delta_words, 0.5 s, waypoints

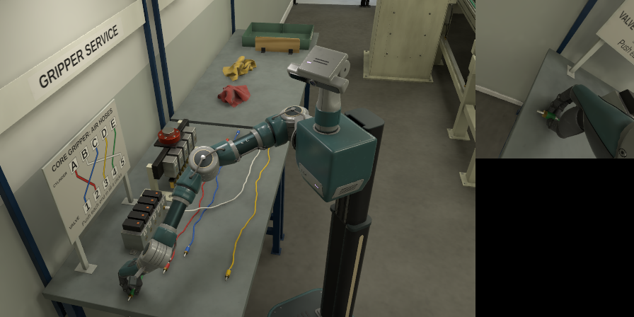R -392 1149 876, -5 100 -7, -91 -2 41, 8, tips 15 34 124, 23 58 126, 6 58 125, -10 41 57, -22 41 52. Base. Camera 1164, -2 58 81, 100 4 0

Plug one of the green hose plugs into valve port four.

R right 12 up 45 away 26 cw 14 tipright 1 close 8t502517494i498491497m500492497r500501499l500500500 B500500500
